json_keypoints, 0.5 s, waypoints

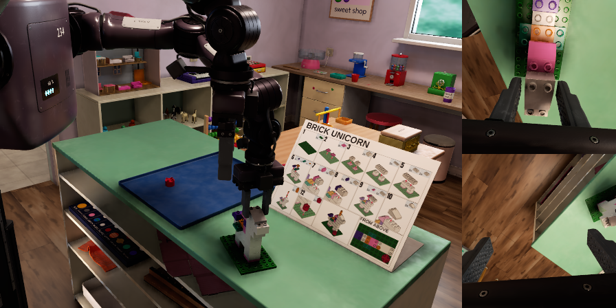R 489 -155 377, 0 0 -100, 0 100 0, 110. L 557 71 146, 0 0 -100, 92 39 0, 40. Base. Camera 509 -782 644, -2 92 -38, 100 4 5
{"right": {"points": [488.9, -154.4, 497.2, 488.6, -219.5, 377.2, 488.6, -89.5, 377.2]}, "left": {"points": [556.7, 71.5, 265.8, 584.5, 83.2, 145.9, 529.1, 59.7, 145.8]}, "base": [0.0, 0.0, 0.000]}

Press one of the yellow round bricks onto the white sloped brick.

{"right": {"points": [488.8, -154.4, 497.2, 488.6, -219.5, 377.3, 488.6, -89.5, 377.1]}, "left": {"points": [555.8, 91.4, 295.8, 582.9, 102.4, 175.9, 529.0, 80.4, 175.8]}, "base": [0.0, -0.1, 0.000]}
